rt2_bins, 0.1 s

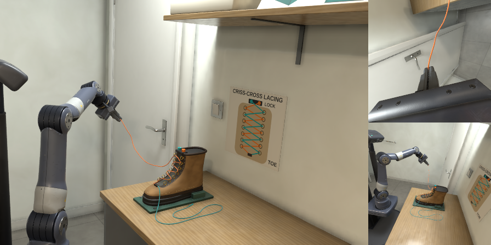R 480 365 284, 71 25 -66, -64 -15 -75, 1. Base. Camera -205 -1167 642, 56 80 -21, 83 -56 6

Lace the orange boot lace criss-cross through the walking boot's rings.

0 125 112 115 117 139 143 255 128 128 128
